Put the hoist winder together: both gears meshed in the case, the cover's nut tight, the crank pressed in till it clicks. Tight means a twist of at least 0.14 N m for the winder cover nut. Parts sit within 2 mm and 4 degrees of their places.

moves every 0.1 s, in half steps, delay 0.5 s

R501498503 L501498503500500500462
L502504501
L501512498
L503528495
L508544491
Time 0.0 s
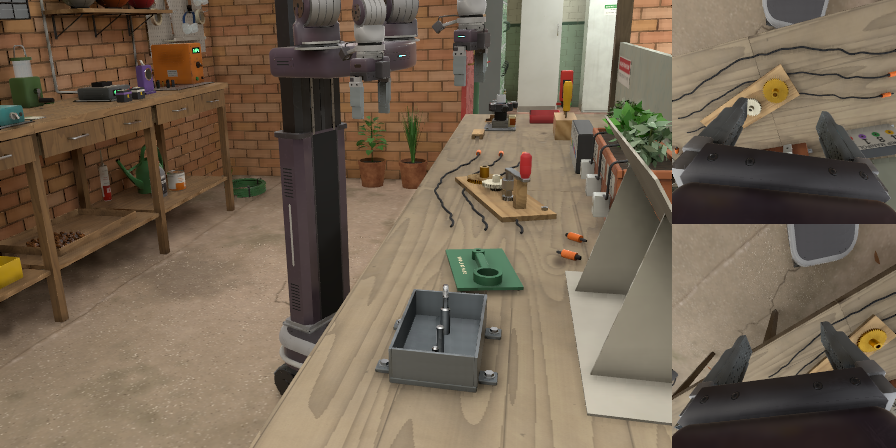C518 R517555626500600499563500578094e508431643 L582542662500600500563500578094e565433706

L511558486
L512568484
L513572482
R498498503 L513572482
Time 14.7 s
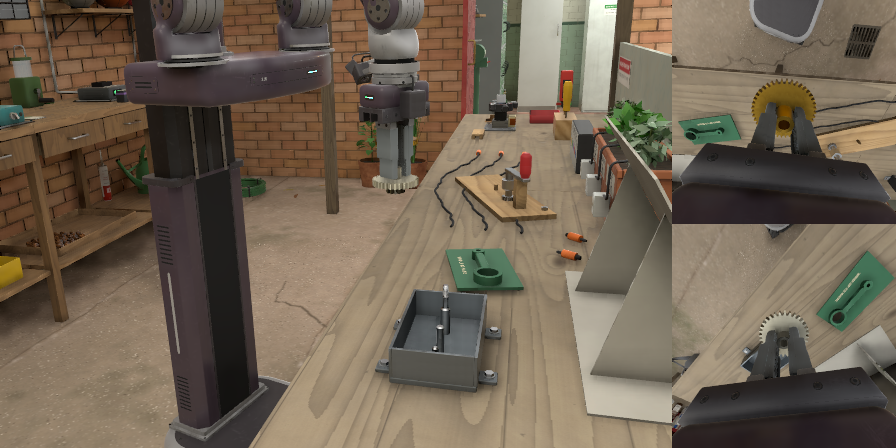C518 R519556471500600501576500565016e482448503 L527559569500600499538500593024e513435586

B506465505
B505471504
B504477503
B504483502
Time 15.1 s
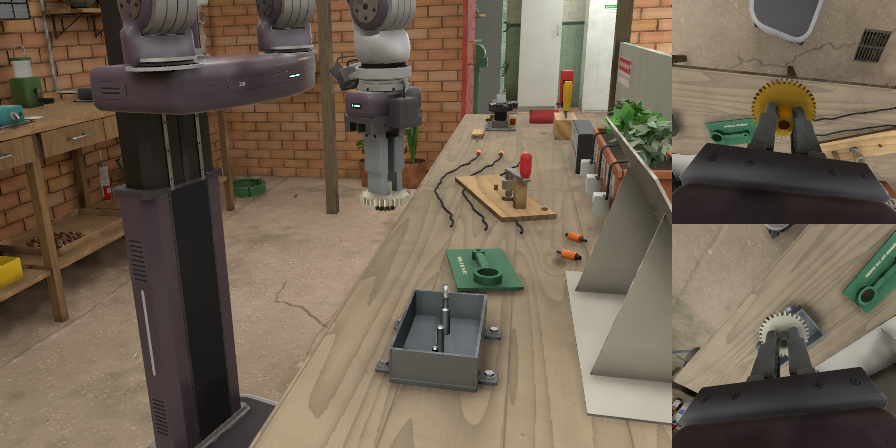C518 R514556450500600501575500567016e476448481 L519559549500600499536500593024e505435565

B503488502
B501494501
B502495498
B509487493
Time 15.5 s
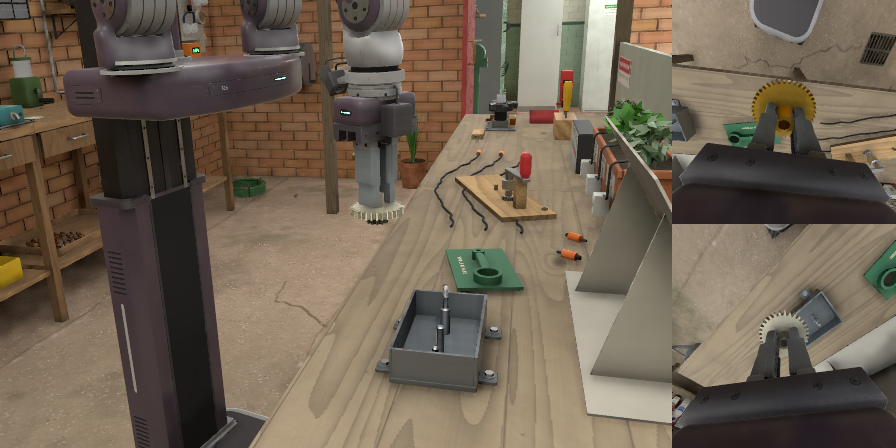C518 R510556437500600501574500568016e473448467 L515559535500600500534500594024e500435552

B518475488
B526464482
B531456478
B532453477
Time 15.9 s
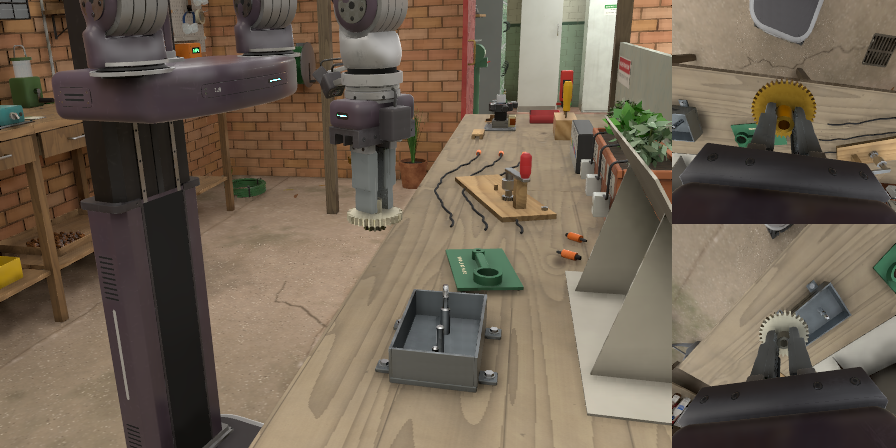C518 R510556432500600501573500568016e471448462 L513559530500600500534500594024e498435547

B531456478
B526463481
B520472486
R498492513497500500500 B511484492
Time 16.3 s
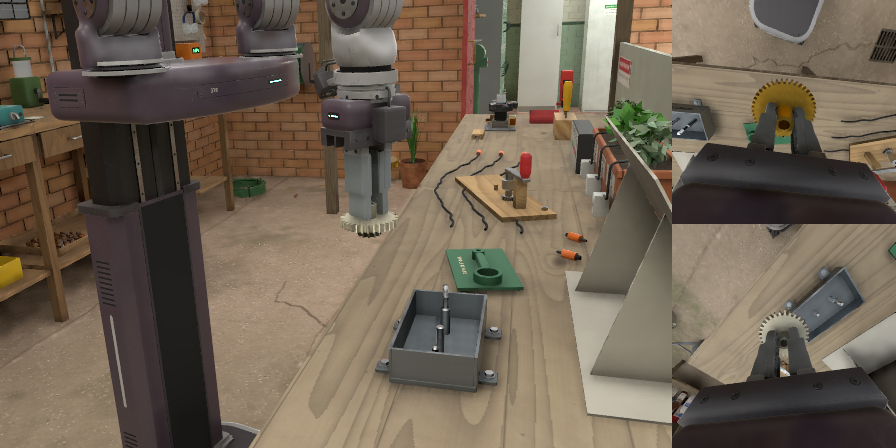C518 R507555419500600500575500566016e470449448 L514558517500600499537501593024e500435532

hold
hold
hold
hold
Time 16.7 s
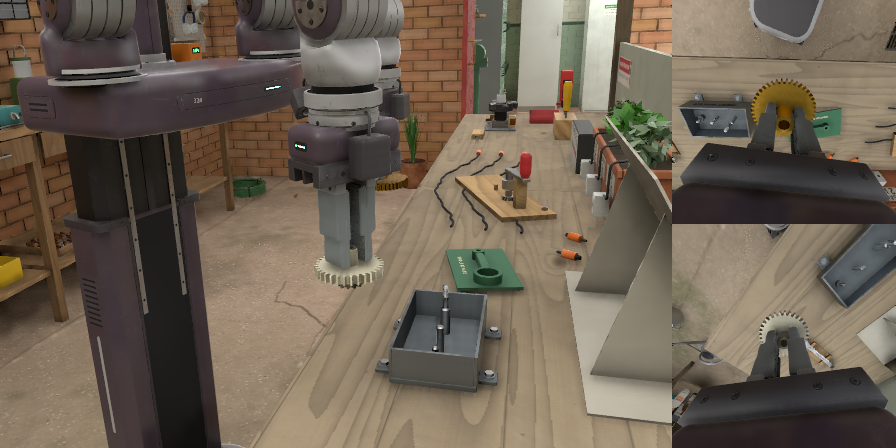C518 R501556388500600501580499560016e466448423 L514559485500600500543500590024e501435504

hold
hold
hold
hold
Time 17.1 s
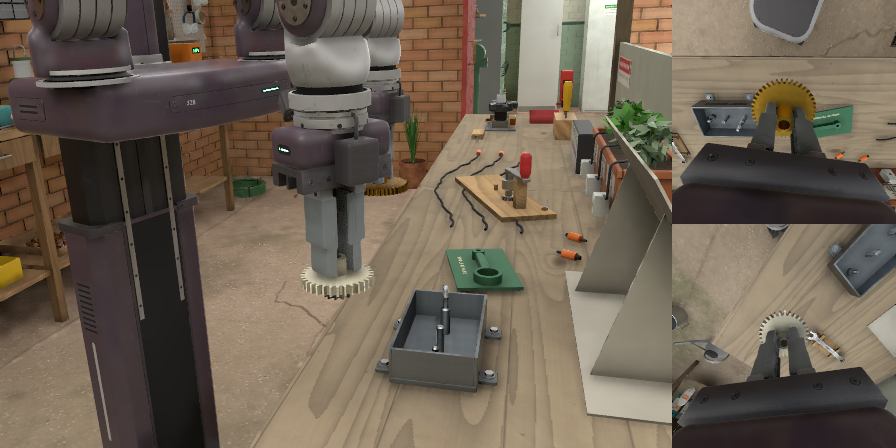C518 R499555384500600500581500559016e464448418 L514559481500600499544501590024e501435499

hold
hold
L504496491
L512498474
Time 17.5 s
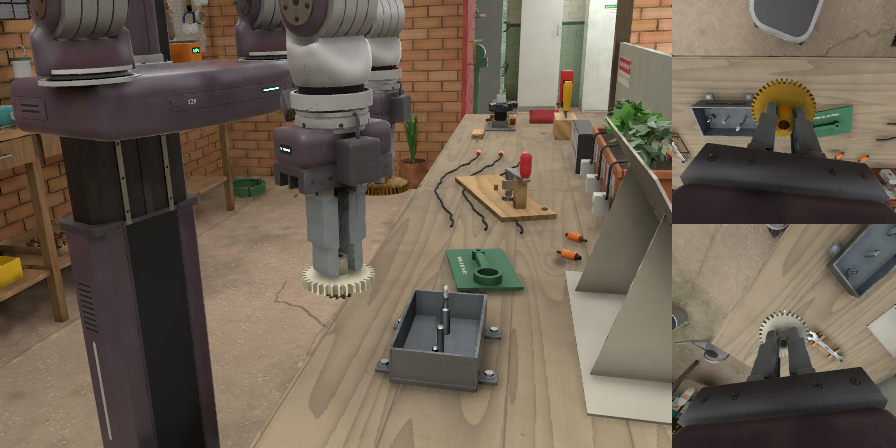C518 R499556383500600500581500559016e465448417 L514559480500600499544500590024e501435498

L522498454
L530498435
L537500420
L541502414
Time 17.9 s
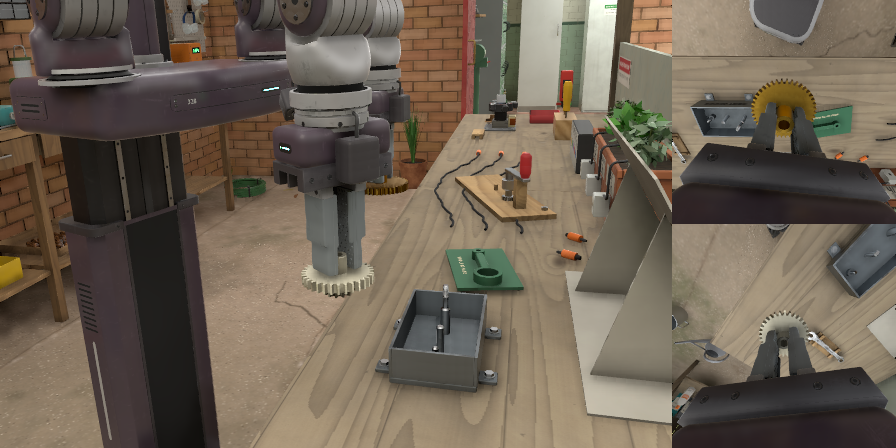C518 R499555384500600500581500559016e464448417 L514559481500600499544501590024e501435498

L539510417498502499500
L536520425
L530534440
L524548451
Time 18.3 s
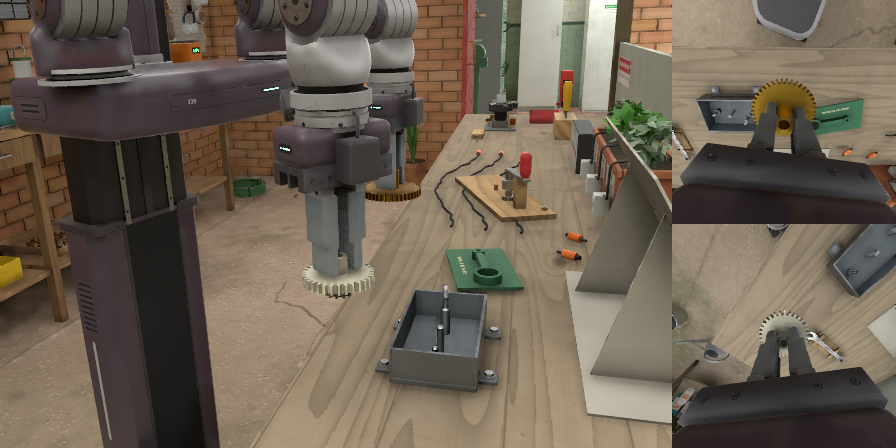C518 R499555383500600500581500559016e464448417 L519559471500600500544500590024e502438494

L519554461
L514550471
L509536482
L506522489
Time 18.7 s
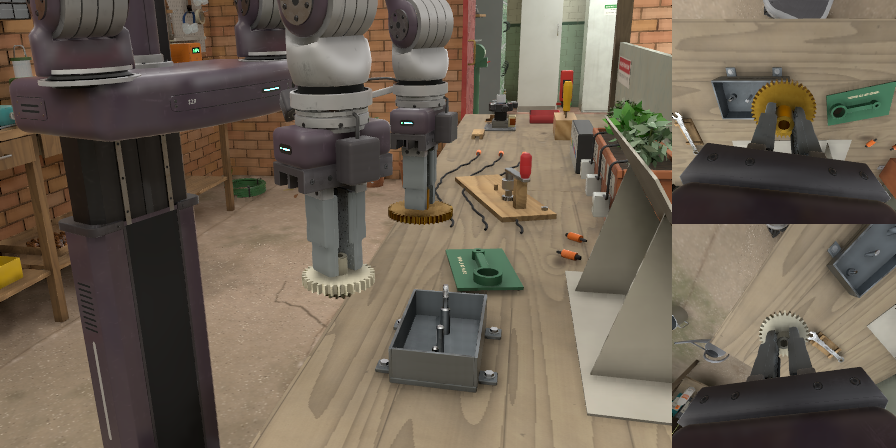C518 R499555383500600500581500559016e464448417 L527562453500600500545500589024e506448486

L502508497500500500500
hold
hold
hold
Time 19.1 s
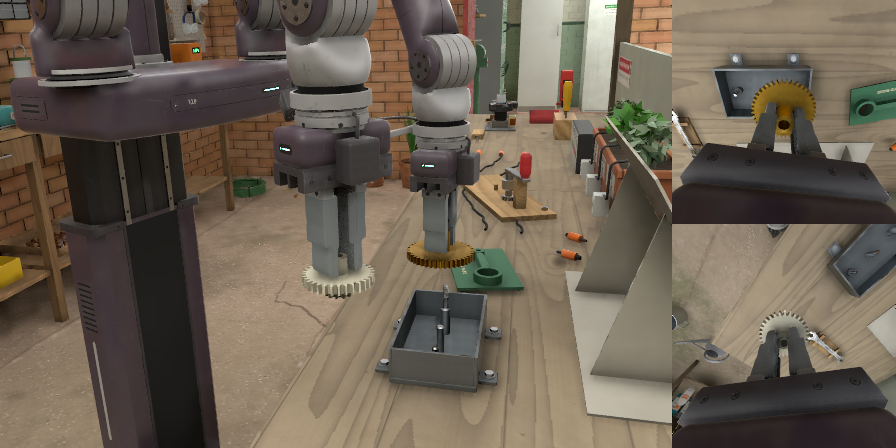C518 R499555383500600500581500559016e464448417 L532574443500600500545500589024e509462479

hold
L500500507
L502508511
L503518512
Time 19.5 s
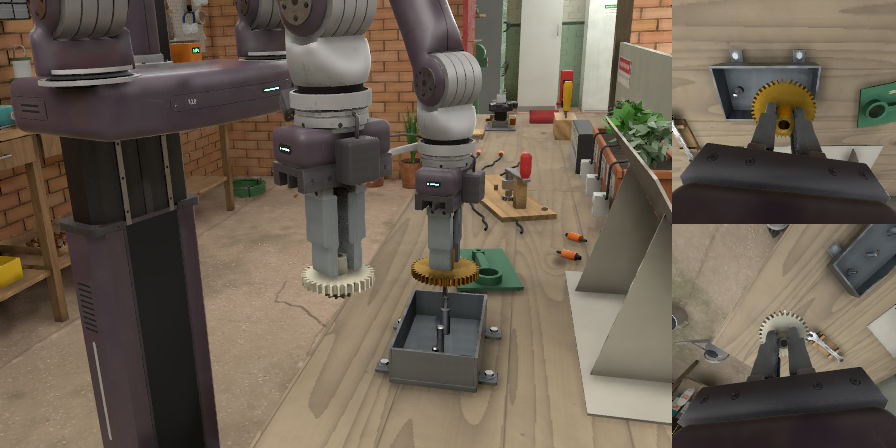C518 R499555383500600500581500559016e464448417 L533578441500600500545500589024e510466478

L503526510
L501528506
L498528503
L498528503
L499528502
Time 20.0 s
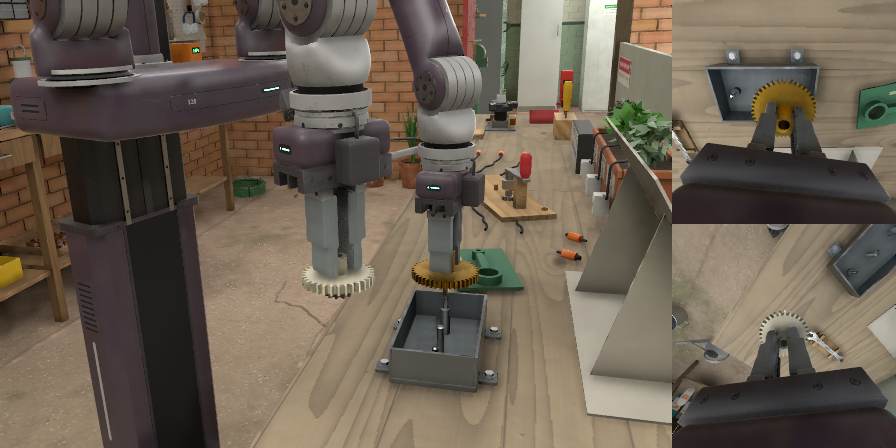C518 R499555383500600500581500559016e464448417 L533580442500600500545500589024e510467478

L500528503
L499528502
L499528502
L498524503
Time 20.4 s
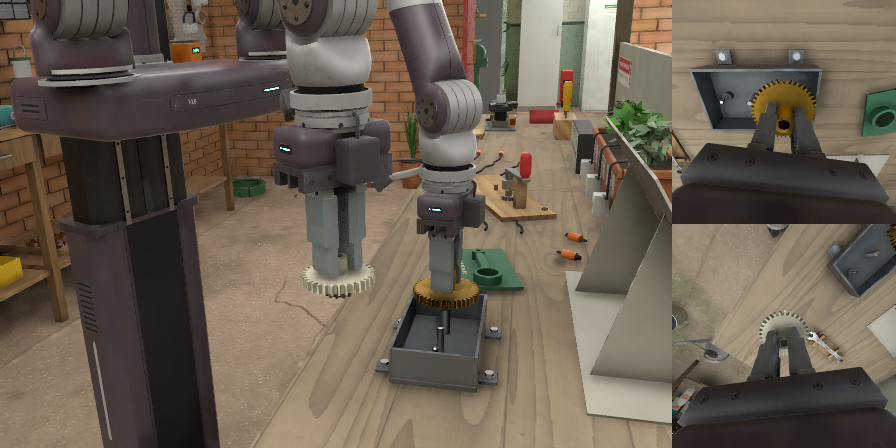C518 R499555383500600500581500559016e464448417 L533587443500600500545500589024e511472477

L499518504
L500514503
L499510502
L499504502
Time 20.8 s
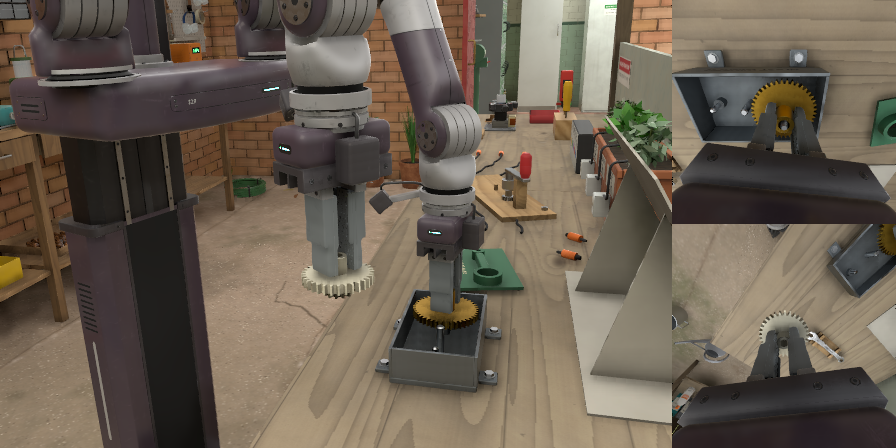C518 R499555383500600500581500559016e464448417 L534595443500600500545500589024e512479476

L499498502
hold
hold
L499500504500500500515
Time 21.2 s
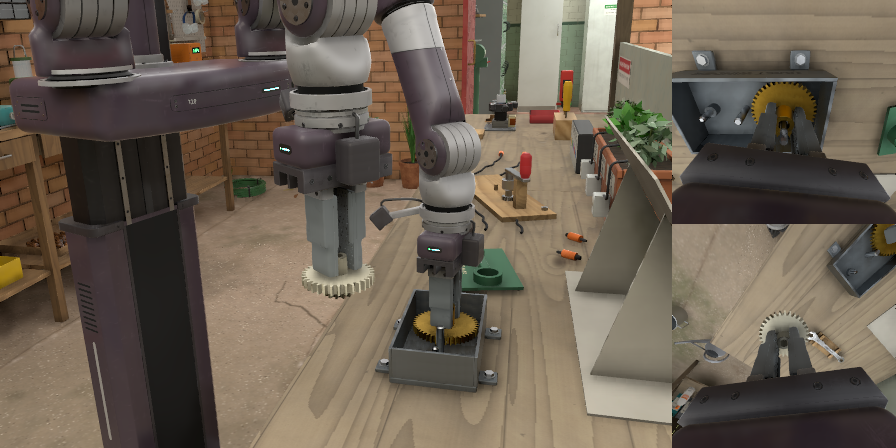C518 R499555383500600500581500559016e464448417 L534600443500600500545500589024e512484476

hold
hold
L499498502
L499494502
L499486502
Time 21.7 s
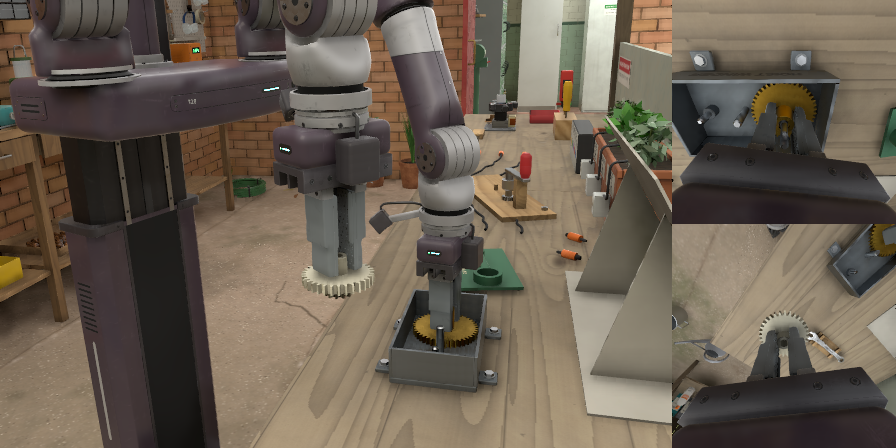C518 R499555383500600500581500559016e464448417 L534600443500600500545500589024e512485475

L499468502
L499444502
R503498510 L499422504
R509498519 L500404507
R520498537 L499400519500496500518
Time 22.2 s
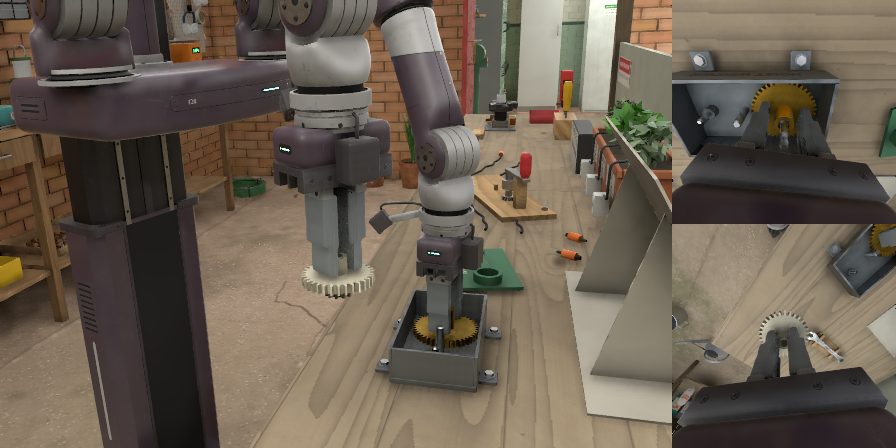C518 R499555383500600500581500559016e464448417 L534600443500600500545500589039e512485475

R534500558 L499404534502492501500
R545502573 L500418554502488501500
R550504584 L498436573502482501500
R553504589 L497456585502480501500
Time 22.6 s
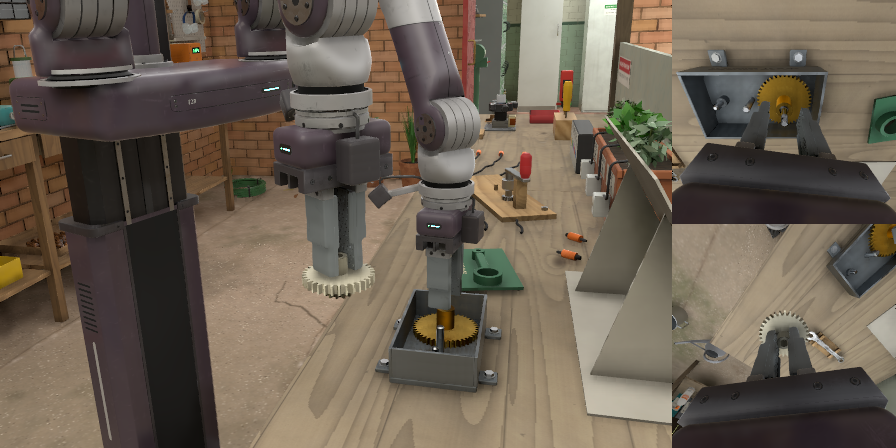C518 R499556384500600500581500559016e465448418 L534589443500600500545500589039e511475477

R553504589 L498474590502482501500
R551508585 L497486592502482501500
R549516578 L497492592502482501500
R542530568 L497494592502482501500
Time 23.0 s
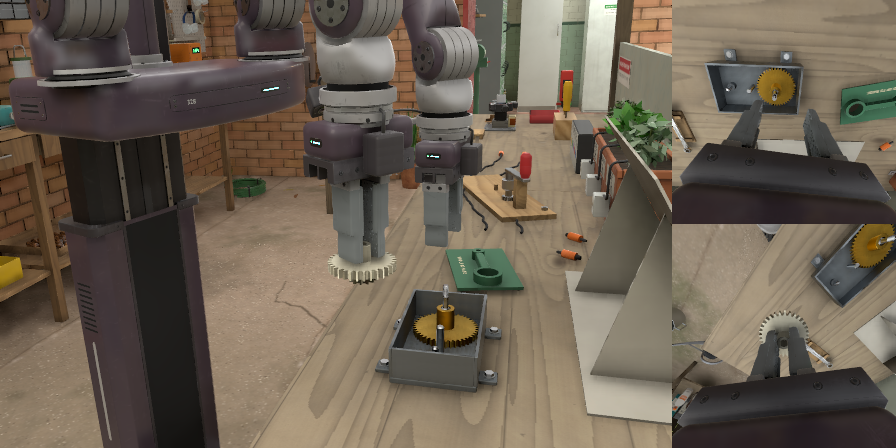C518 R506556395500600500581500559016e469448424 L533569450500600500540500592057e510455484

R534546558 L494494592502482501500
R528556546 L494494590501482498500
R521558535 L495494584501484498500
R513550527 L497494568502488501500
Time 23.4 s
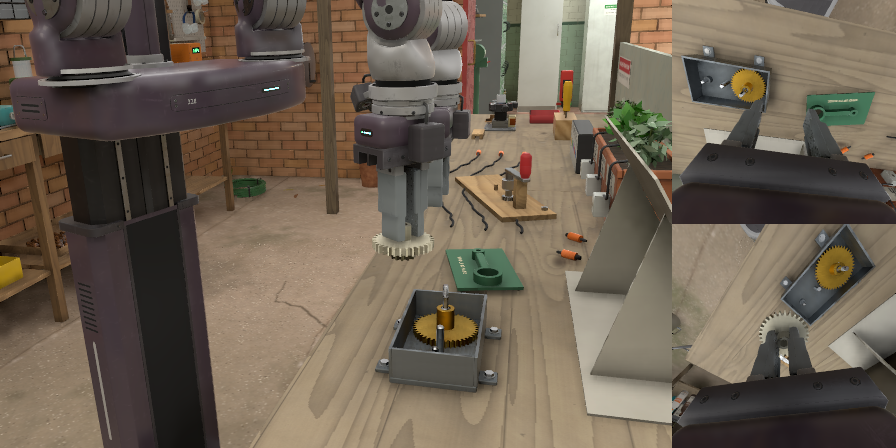C518 R518558414500600500581501559016e477449434 L533563468500600499527501596057e511445494

R507534518 L497496545502492501500
R503518510 L495498526503494500500
R500506503
L498498503
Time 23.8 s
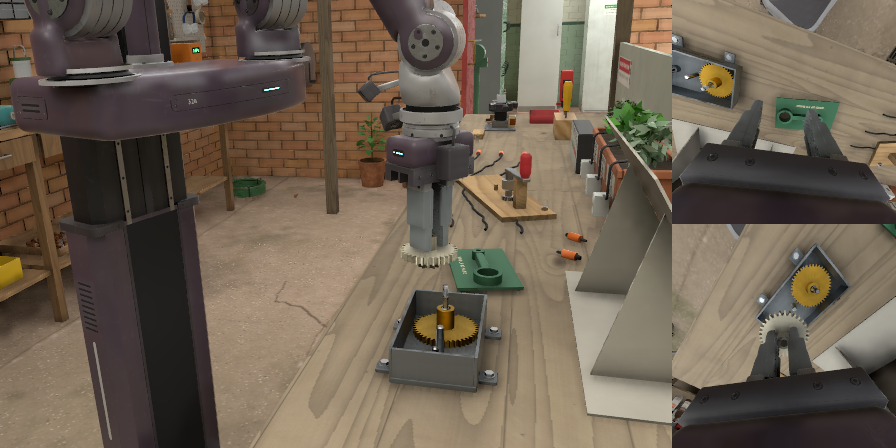C518 R527567426500600500581500559016e484457441 L532562488500600499514501599057e513439504

hold
hold
hold
hold
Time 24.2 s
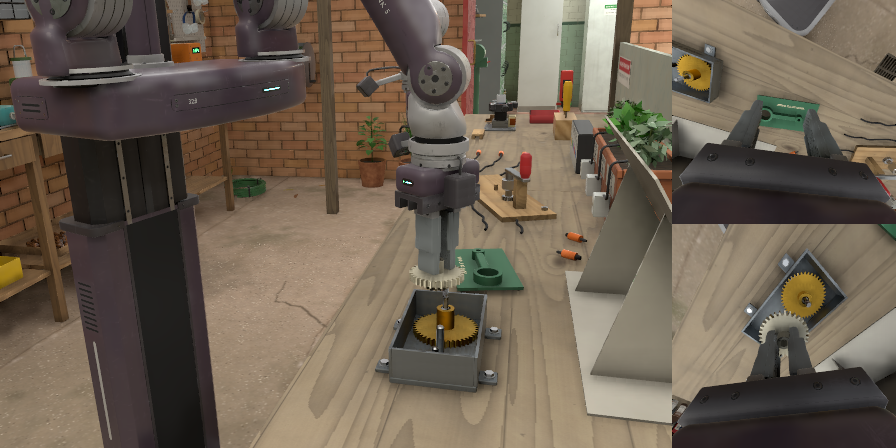C518 R529576431500600500580500559016e487464443 L532561498500600500507500600057e514437510

R497498498
hold
R498498499
hold
hold
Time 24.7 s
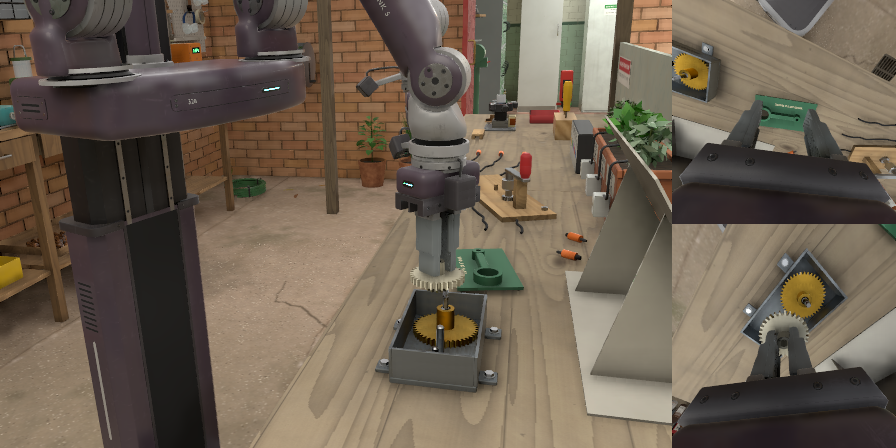C518 R529576431500600500580500559016e487464443 L532561499500600500507500600057e514437510

R500504497
R502512494
R504528495
R502542497
R498546499
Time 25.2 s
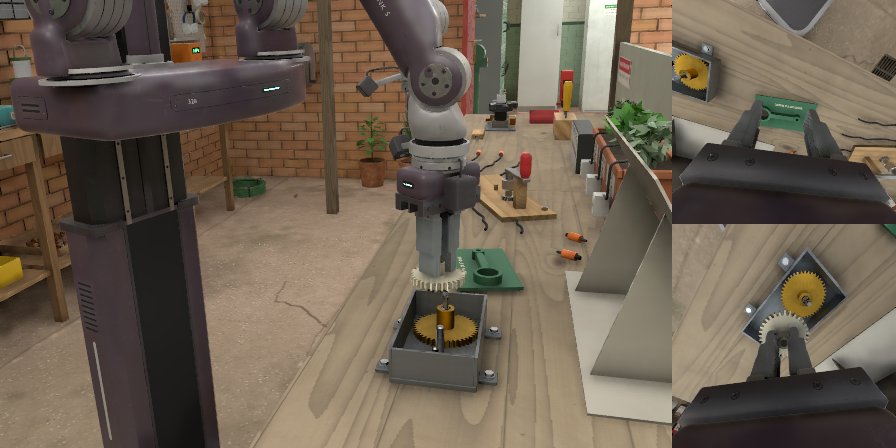C518 R529576430500600500581500559016e487464443 L532561499500600500507500600057e514437510

R498542499
R497538500
R497532500500498500500
R497528500498494499500
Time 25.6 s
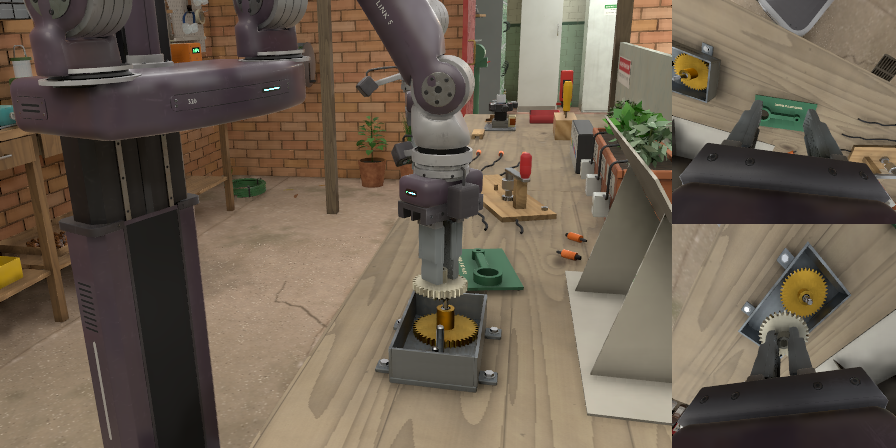C518 R530579429500600500581500559016e488468442 L532561499500600500507500600057e514437510

R497526500498490499500
R497522500500484500500
R497518500500478500500
R497510500500480500500
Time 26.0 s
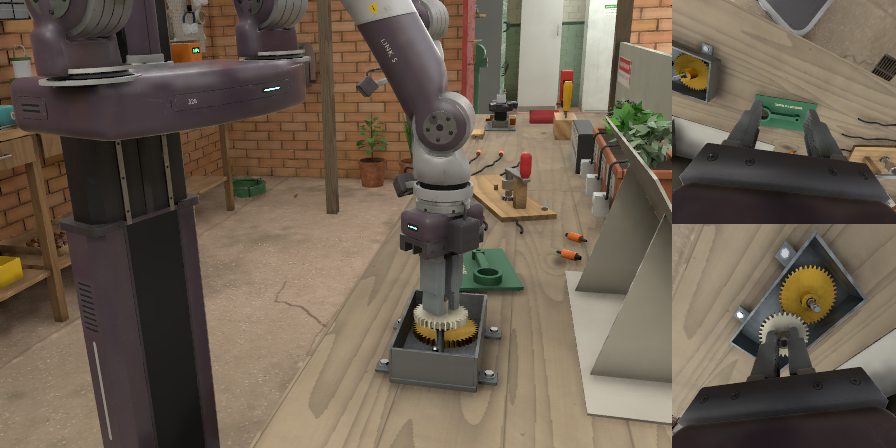C518 R530589429500600500580500559016e490476441 L532561499500600500507500600057e514437510

R497506500500484500500
hold
R497500500
hold
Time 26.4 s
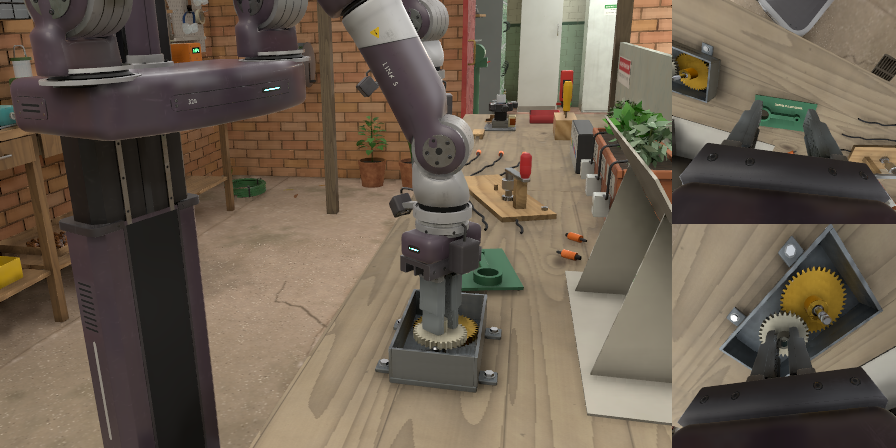C518 R530596429500600500576500566016e491482441 L532561499500600500507500600057e514437510

hold
R497500500500500500518
hold
hold
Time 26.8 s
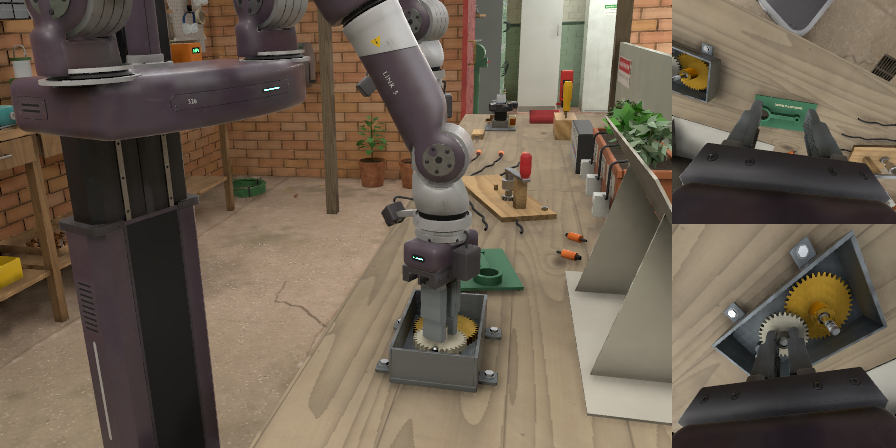C518 R530597429500600500567500574016e491484441 L532561499500600500507500600057e514437510

hold
R499494502 L500502500500506500494
R499486502 L506508502500514500500
R499468502 L516516502500530500500
R498446499 L526526502498550499500
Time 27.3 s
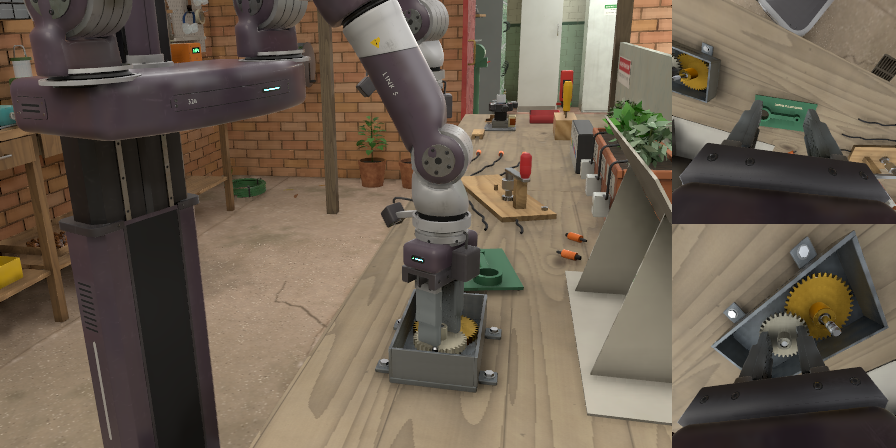C518 R530598429500600500567500574034e491484441 L532561499500600500507500600057e514437510

R496426499 L532534501498564499500
R492410501 L537538500500572500500
R480406500502504501522 L539540501500576500500
R463412500502506501500 L540542502500578500500
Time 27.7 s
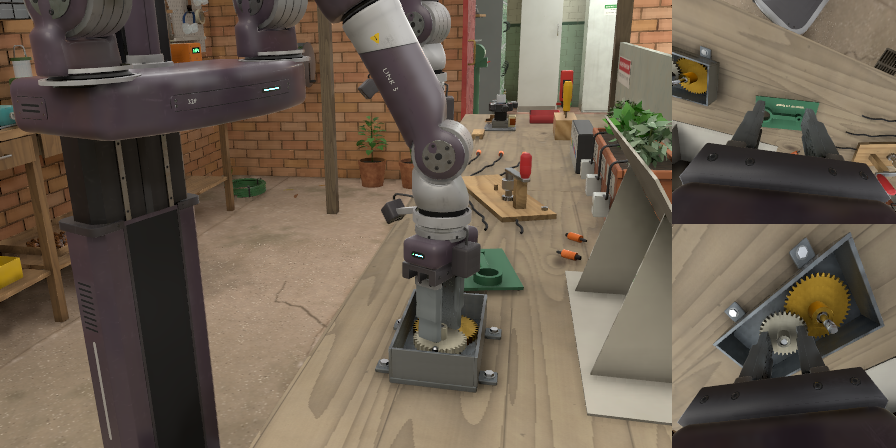C518 R530596429500600500567500574034e491483441 L533562499500600500515500599051e515438510

R443428500499508502500 L540542502500578497500
R426446500499512502500 L539540501500576497500
R416464500502514501500 L537538500498574499500
R411480499502512501500 L536536502498570499500
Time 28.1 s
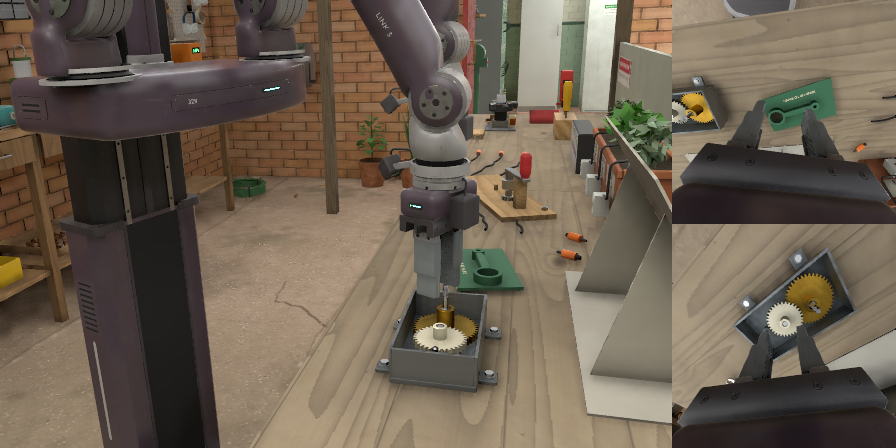C518 R529579429501600500568500574037e489469442 L541570499499600500560501580051e522446510

R408490500500512503500 L529530501500556497500
R407494501500512503500 L520520500500538497500
R407494501499512502500 L510508500501522498500
R407494501499512502500 L502502501
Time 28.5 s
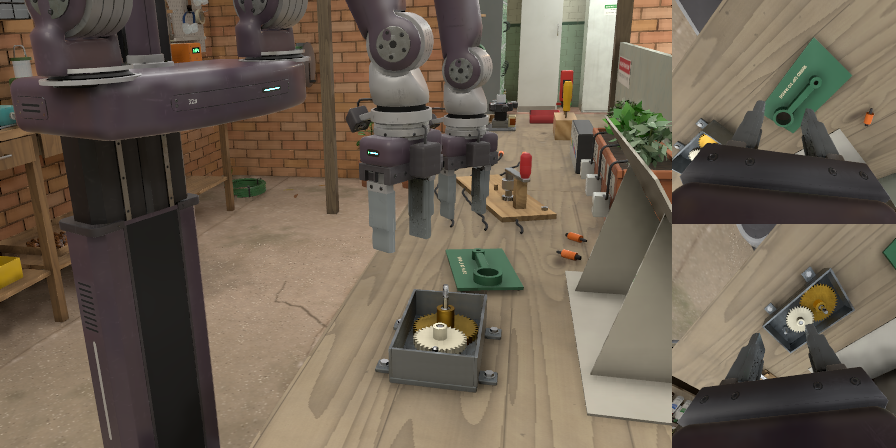C518 R516565429501600500573500568056e480452442 L550580499499600500594501533051e530456510

R408494500502512501500
R408494500502512501500
R413494500499510502500
R420496501499510502500
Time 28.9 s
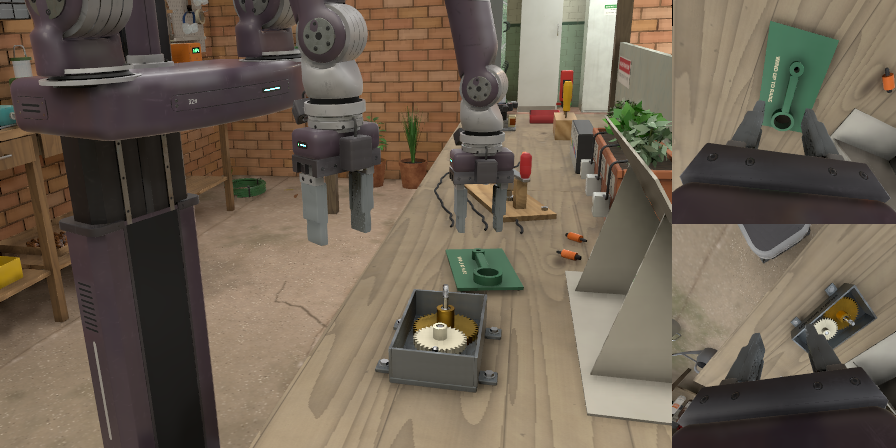C518 R497563429500600500579500562056e471443441 L556586499499600500600501497051e534464510

R434496501500508503500
R454496501502506501500
R473498503500504500500
R489500502
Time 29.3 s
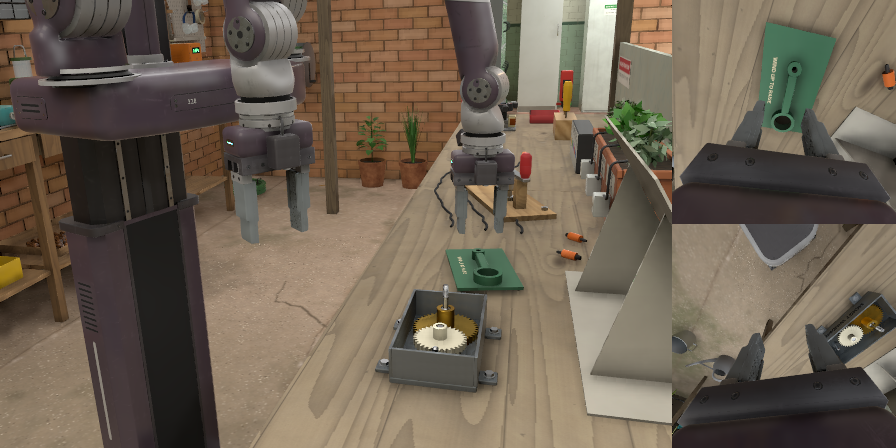C518 R478562429501600500584499555056e463438438 L557587499499600500600501495051e534464510

hold
R497500500
hold
L500504500500500500486
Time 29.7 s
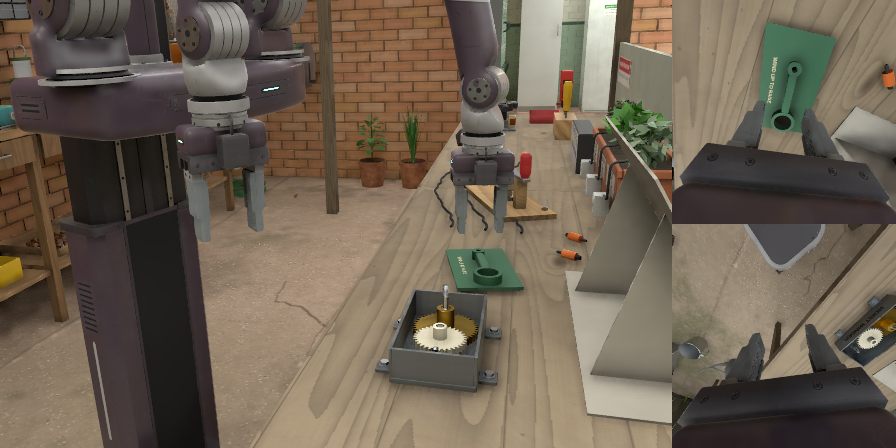C518 R465561430500600500587500550056e457436436 L557586499500600500600500495051e534464510

L502514494498502499500
L504526491
L506540489
L506542492
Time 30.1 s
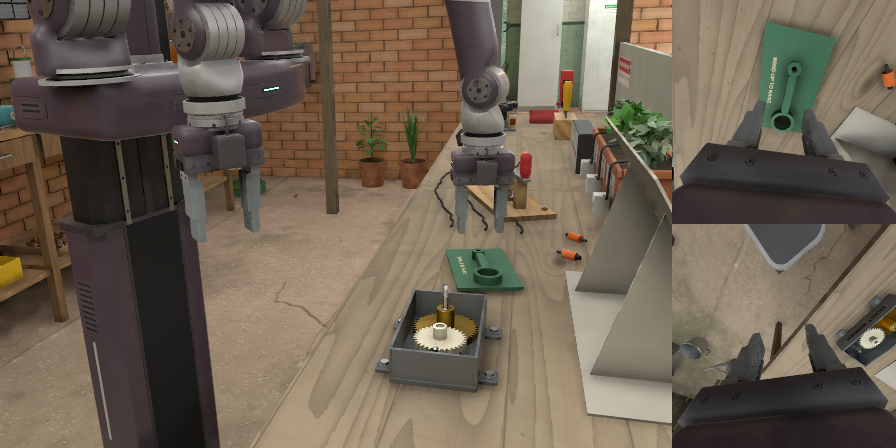C518 R465562430500600500587500550056e456436436 L557587499500600501600500495051e534464510

L502538497
L498534499
L497530500
L497522500
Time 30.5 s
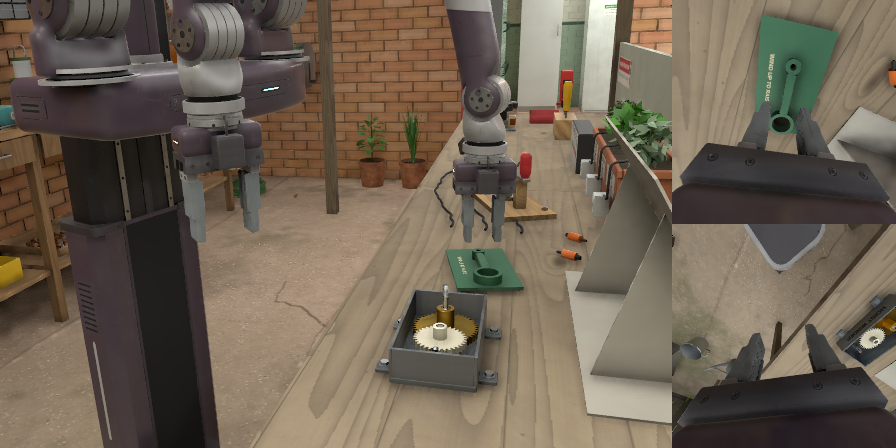C518 R465562430500600500587500550056e456436436 L558591498500600500600500494037e535468509

L499514502
L499506502
hold
hold
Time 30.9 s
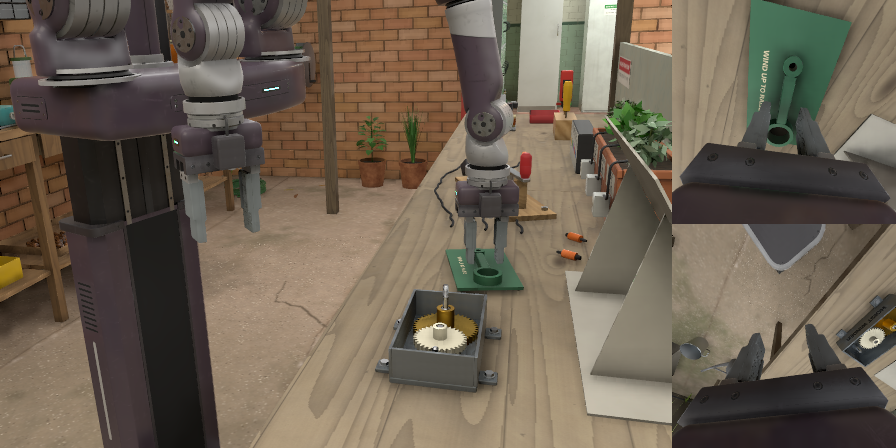C518 R465562430500600500587500550056e456436436 L558600497500600500600500494037e537476508

L497498500500500500464
hold
hold
hold
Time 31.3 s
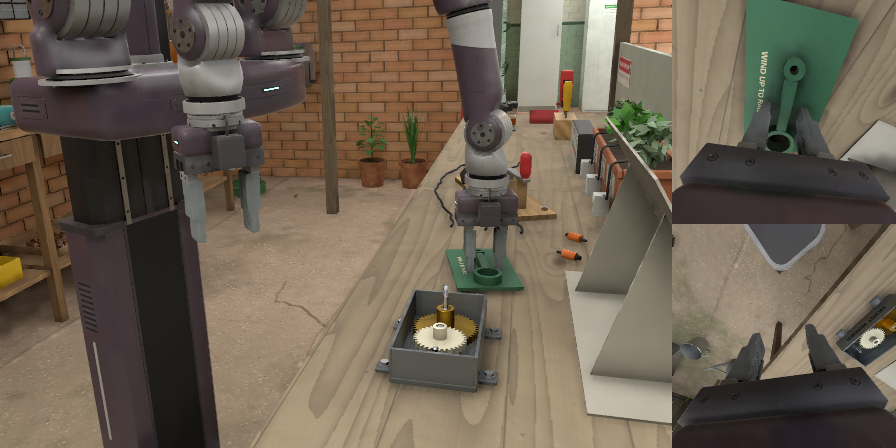C518 R465562430500600500587500550056e456436436 L558603497500600500600500494037e537480507

hold
L500492500
L500480500
L500458500
L497438500
L495418496500502500500
